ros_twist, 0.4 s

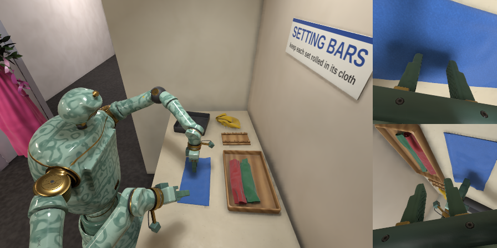R 545 -194 173, 61 53 -59, -76 17 -63, 29. L 583 59 40, -2 -16 -99, -8 -98 16, 38. Base. Camera 614 -609 786, -7 82 -57, 100 5 -5

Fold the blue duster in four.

right_twist: {linear: {x: 0.032, y: -0.027, z: 0.049}, angular: {x: 0.37, y: -0.05, z: 0.19}}
right_gripper: {position: 0.029}
left_twist: {linear: {x: 0.021, y: -0.088, z: -0.028}, angular: {x: 0.34, y: -0.01, z: 0.00}}
left_gripper: {position: 0.040}
cmd_vel: {linear: {x: 0.000, y: 0.000}, angular: {z: 0.000}}
